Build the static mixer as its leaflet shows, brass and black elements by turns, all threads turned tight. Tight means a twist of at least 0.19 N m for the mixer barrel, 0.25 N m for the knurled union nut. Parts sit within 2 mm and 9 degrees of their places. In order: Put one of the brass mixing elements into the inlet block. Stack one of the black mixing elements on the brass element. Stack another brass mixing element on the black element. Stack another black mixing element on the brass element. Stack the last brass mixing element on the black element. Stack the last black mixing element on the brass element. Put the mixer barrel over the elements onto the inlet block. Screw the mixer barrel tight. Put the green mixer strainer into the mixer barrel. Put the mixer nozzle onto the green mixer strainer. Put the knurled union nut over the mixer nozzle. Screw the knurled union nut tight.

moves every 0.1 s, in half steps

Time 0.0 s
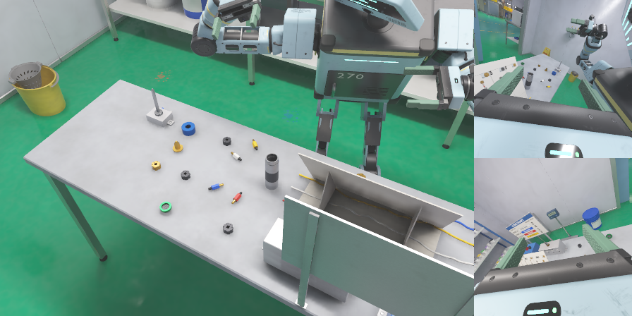C548 R493647498484520403410538523110e463698576 L607673464402507518517487598110e700733476

R500500500500500500460
R501510493501492501460
R502528480504478501460
R503544470507468504464
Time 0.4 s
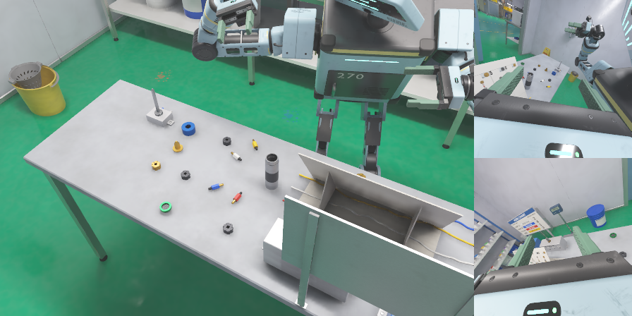C548 R493651495494522403408537514068e463702575 L607673464402507518517487598110e700733476

R504550466507464504500
R507550466507464504500
R510552466507462507500
R513552468507462507500
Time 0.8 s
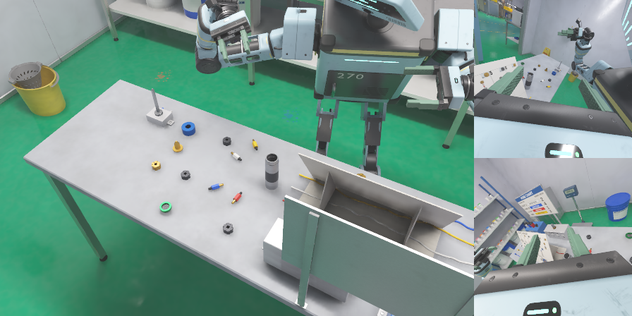C548 R495662488520528406406532489054e464714571 L607673464402507518517487598110e700733476

R514554467507464507500
R519558465506464508500
R523560464506462508500
R528562464507464510500
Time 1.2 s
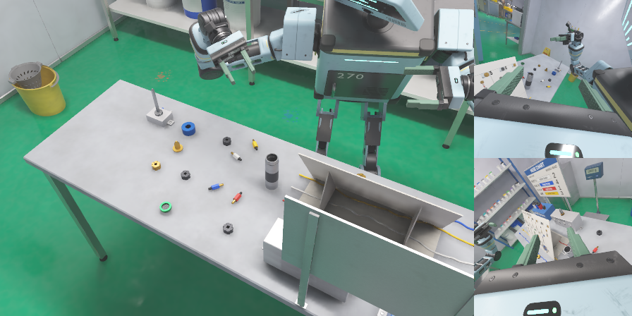C548 R499675480544535417411528465054e465720568 L607673464402507518517487598110e700733476

R537566460506464511500
R548570460505464513500
R556574457506466514500
R565574457506472514500e495482479
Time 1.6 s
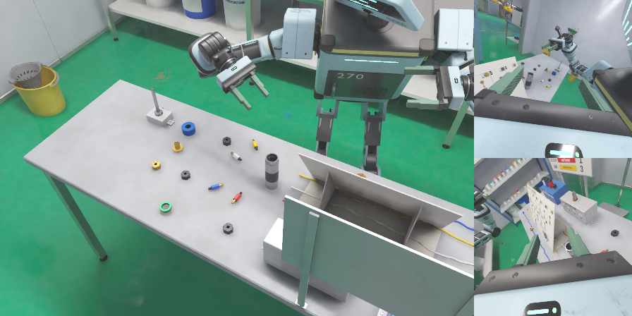C548 R510691471560544433420522444054e465718566 L607673464402507518517487598110e700733476

R573572459503476514500e501496460
R578568460503480514500e508514445
R582566462505486513500e515526434
R586562463503490511500
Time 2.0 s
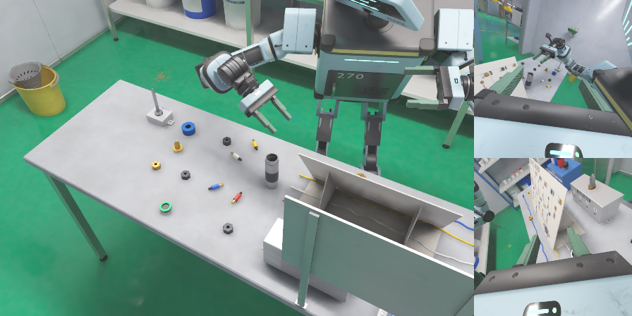C548 R528706462564552443427517434054e466720555 L607673464402507518517487598110e700733476

R589558466502492513500
R591556467502496513500
R591554467502500510500
R594552470503502508500
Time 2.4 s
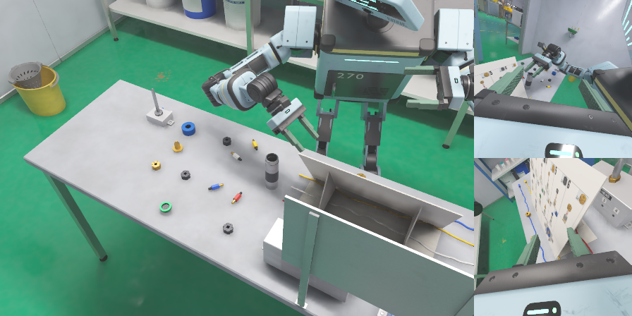C548 R548719455561558446428512432054e473727539 L607673464402507518517487598110e700733476

R594550472502502510500
R594548472502504510500
R594546472503506508500
R595544474503508508500
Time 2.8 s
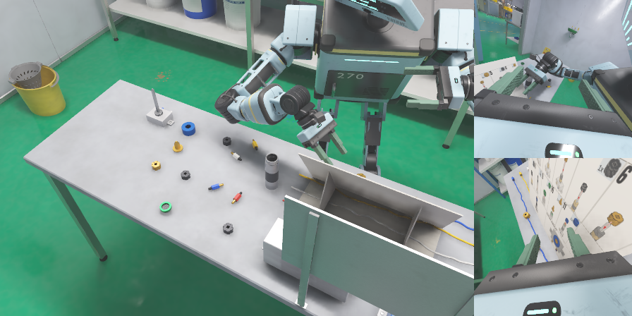C548 R569729449555563445425508434054e485734523 L607673464402507518517487598110e700733476

R597542475505510510500
R598542477505512510500
R598540477503512508500
R600540478503512508500
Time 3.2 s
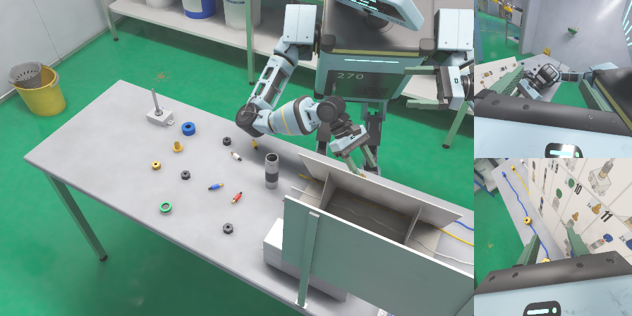C548 R591738444546568443420505441054e503738508 L607673464402507518517487598110e700733476

R600538478503514508500
R598538479505516507500
R598536479505516507500
R596534482505516507500
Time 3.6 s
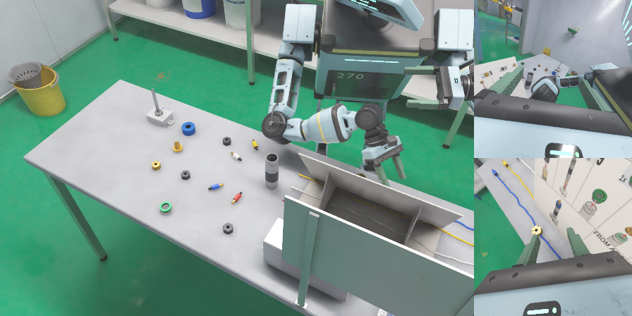C548 R613747439535572440413502450054e526740498 L607673464402507518517487598110e700733476

R589530484503516506500
R572524487504514504500
R552516491503510503500e550476481
R528510493501506501500e521474484
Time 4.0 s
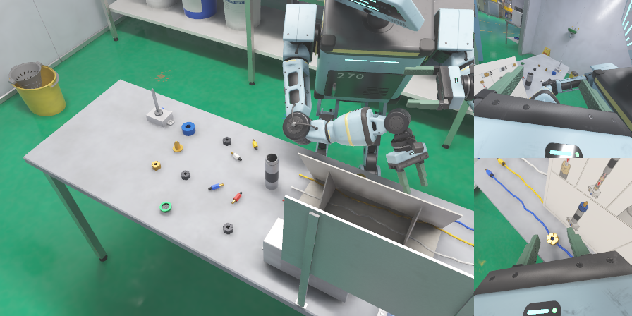C548 R627751436527575439409499459054e543737494 L607673464402507518517487598110e700733476

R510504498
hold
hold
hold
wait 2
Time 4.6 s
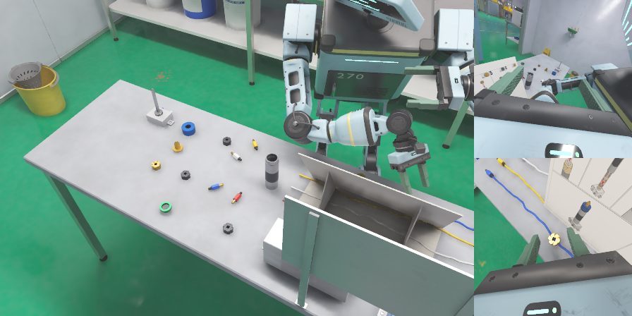C548 R627751436527575439409500459054e544736493 L607673464402507518517487598110e700733476

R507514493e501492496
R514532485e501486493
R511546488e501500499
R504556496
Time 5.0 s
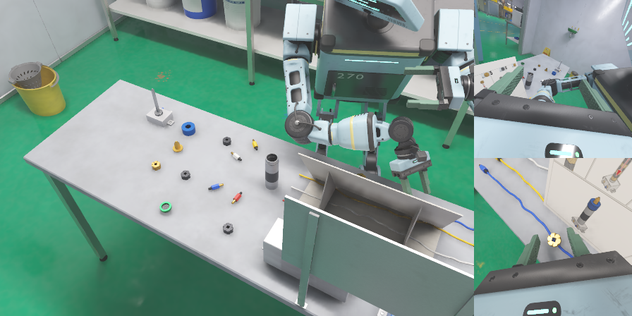C548 R630759434527575439409500459054e544735493 L607673464402507518517487598110e700733476

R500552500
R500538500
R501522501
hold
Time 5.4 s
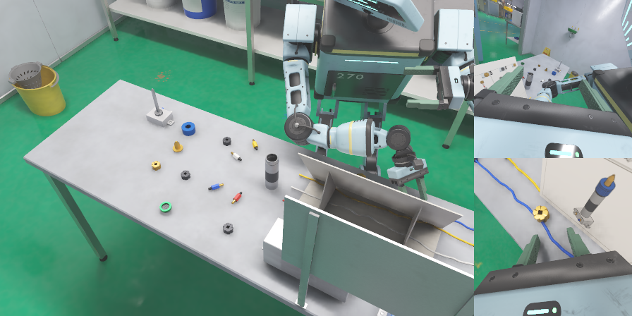C548 R630766434527575439409500459054e544739495 L607673464402507518517487598110e700733476

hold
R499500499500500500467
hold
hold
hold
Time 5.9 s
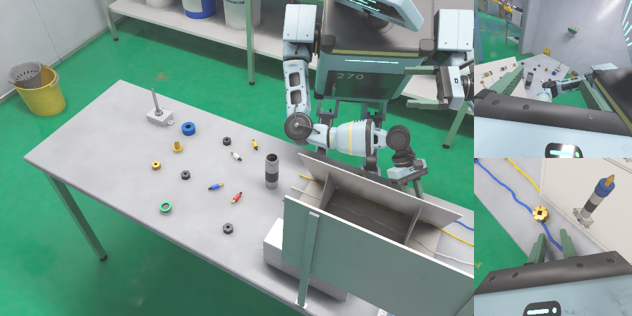C548 R629766434527575439409500459021e544739495 L607673464402507518517487598110e700733476

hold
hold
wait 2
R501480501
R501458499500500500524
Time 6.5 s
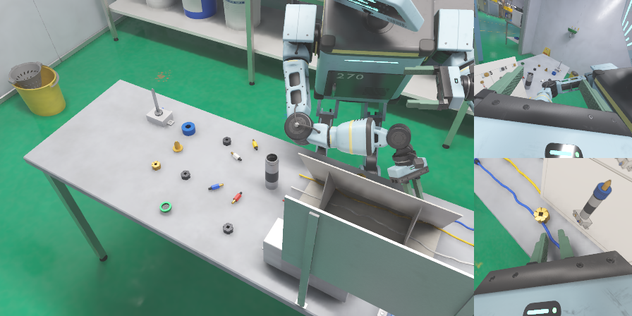C548 R630763434527575439409500459021e544738494 L607673464402507518517487598110e700733476

R504442490500498500500
R511440480499496499500
R524448465494490497500
R535464459493486496500
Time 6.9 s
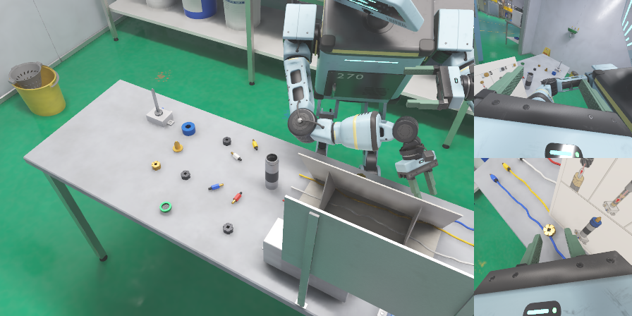C548 R633752428531573439411500454045e546731491 L607673464402507518517487598110e700733476

R534486469493486496500
R528502482494490497500
R514508494497494497500
R506504500
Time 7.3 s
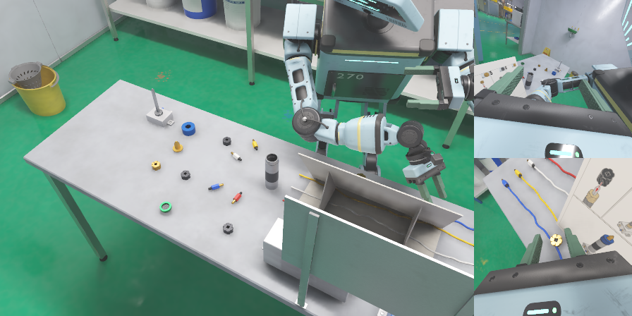C548 R638752425537570439414500449045e550730490 L607673464402507518517487598110e700733476

hold
hold
hold
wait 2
R504514493
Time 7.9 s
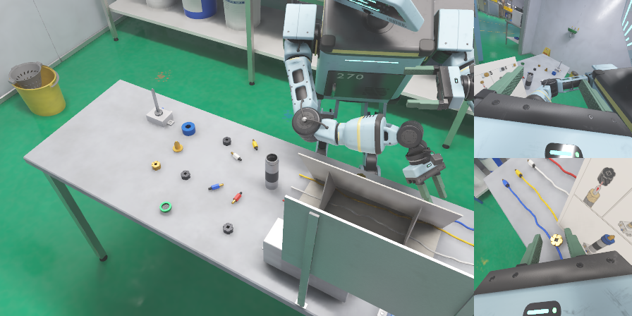C548 R638752425537570439414500449045e550730490 L607673464402507518517487598110e700733476

R508530486
R507546487
R503556494500502503500
R499552499
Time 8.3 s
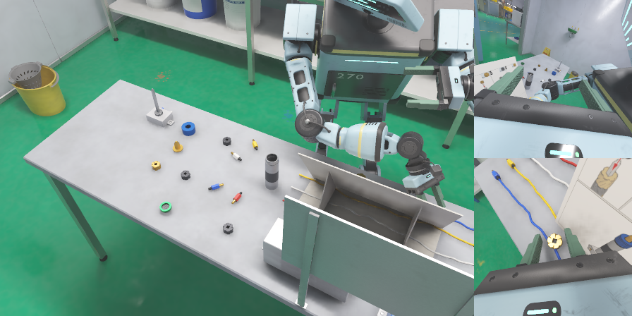C548 R639762423536571439414499449045e552733492 L607673464402507518517487598110e700733476

R500538500
R499522499
hold
hold
R500500500500500500476
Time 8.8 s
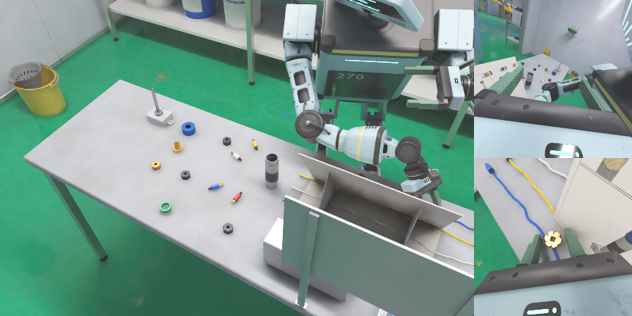C548 R639766423536571439414499449045e552735493 L607673464402507518517487598110e700733476

hold
hold
hold
hold
hold
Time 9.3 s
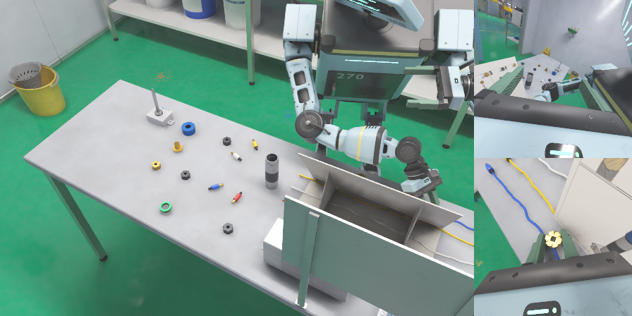C548 R639766423536571439414500449031e552735493 L607673464402507518517487598110e700733476

R499478501
R494454500
R476432499499506499500
R453420500500512500500
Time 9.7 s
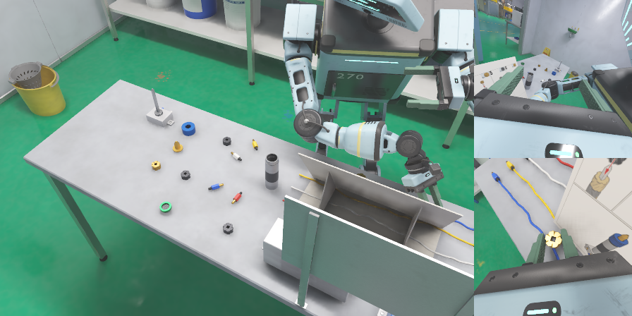C548 R637757423535570438413500451031e550732491 L607673464402507518517487598110e700733476

R436416501500516500500
R424420503500518500500
R415428506500520500500
R411430508500522500500
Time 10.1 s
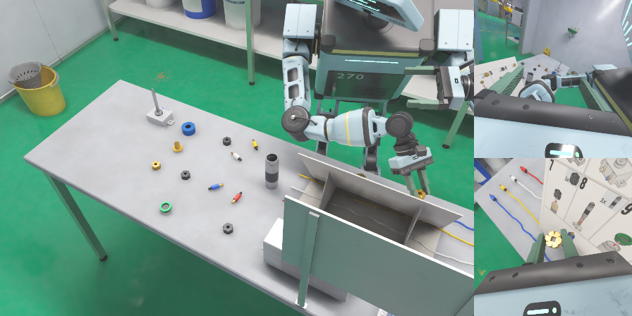C548 R621740423526570434407500463031e540727489 L607673464402507518517487598110e700733476

R408436510500524500500
R406438511500524500500
R403442514501524501500e443470502
R403444516501524501500e432452503
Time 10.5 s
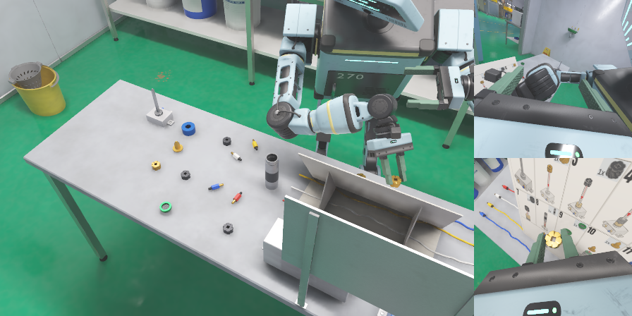C548 R600727426514570430402500479031e528721489 L607673464402507518517487598110e700733476

R403446519500526500500e425438504
R400450522500526500500e424438511
R396452524500526500500e426436518
R398454525500526500500e425432525
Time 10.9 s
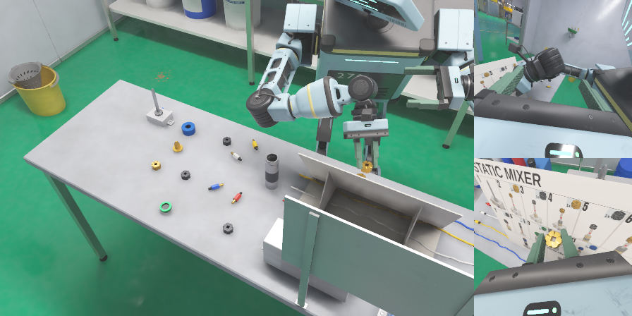C548 R579715431501570428400500498031e511708492 L607673464402507518517487598110e700733476

R398458528503526500500e428436531
R398460531503528500500e429438538
R397462535500528500500e434438545
R398464536500528500500e433446552
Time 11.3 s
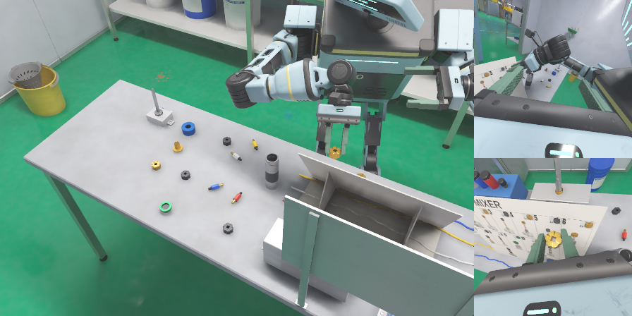C548 R556707437487570430402500519031e495695500 L607673464402507518517487598110e700733476

R398468539500526500500e440452556
R397470541501526501500e440458562
R397472543500528500500e444456566
R398476545500528500500e450468568
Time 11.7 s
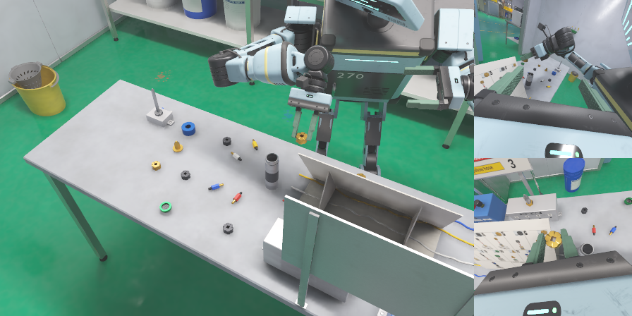C548 R534700446473570434408500538031e482685514 L607673464402507518517487598110e700732476

R401480548500528500500e454496561
R400484552501528501500
R400484555501528501500
R402486556500528500500
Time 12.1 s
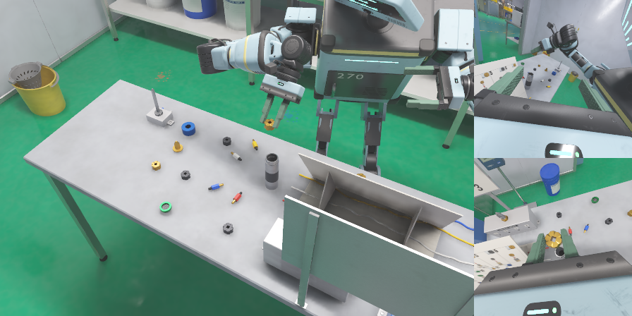C548 R512697458459570441418500557031e473685528 L607673464402507518517487598110e700733476

R403490557500528500500
R403494560500528500500
R406498563500526500500
R408500564500526500500
